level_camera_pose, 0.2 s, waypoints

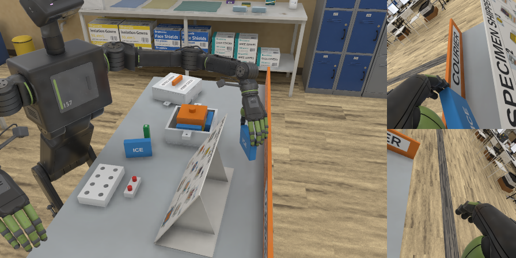R -388 568 456, 0 100 0, 77 0 -64, 96, tips 15 -25 116, 21 118 116, 4 119 118, -12 119 114, -28 112 97. L 189 654 919, -1 100 -1, -20 0 98, 96, tips 14 13 122, 21 -112 121, 4 -111 122, -12 -108 121, -28 -106 101. Base. Camera 865, -1 57 82, 100 1 0
R403642364500600500577500436096t500500500i500500500m500500500r500500500l500500500 L547663480499600499480500598096t500500500i500500500m500500500r500500500l500500500 B500500500

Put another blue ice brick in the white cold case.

Rl499502498 L546650478499600499466500594095t499482503i499513504m500509502
